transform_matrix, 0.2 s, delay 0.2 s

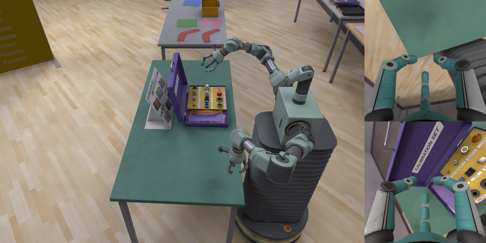R 516 -458 373, 71 0 -70, -70 0 -71, 40, tips 0 -28 147, 24 14 147, -24 14 147. L 356 271 180, 1 0 -100, 17 -99 0, 40, tips 0 28 147, 24 -14 146, -24 -14 147. Base. Camera 533 1236 1354, 7 -75 -66, -100 -6 -4
right matrix: 0.000 -0.703 0.711 0.516 -1.000 -0.001 -0.001 -0.458 0.002 -0.711 -0.703 0.373; gripper: 0.040; thumb: 0.000 -0.028 0.147; index: 0.024 0.014 0.147; middle: -0.024 0.014 0.147
left matrix: 0.985 0.170 0.006 0.356 0.170 -0.985 -0.003 0.271 0.006 0.004 -1.000 0.180; gripper: 0.040; thumb: 0.000 0.028 0.147; index: 0.024 -0.014 0.146; middle: -0.024 -0.014 0.147
base: 0.000 0.000 0.000

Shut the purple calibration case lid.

right matrix: 0.001 -0.705 0.710 0.518 -1.000 0.002 0.003 -0.464 -0.003 -0.710 -0.705 0.370; thumb: 0.000 -0.029 0.147; middle: -0.024 0.014 0.146
left matrix: 0.986 0.169 0.004 0.358 0.169 -0.986 0.004 0.265 0.005 -0.003 -1.000 0.181
base: -0.003 0.012 0.000
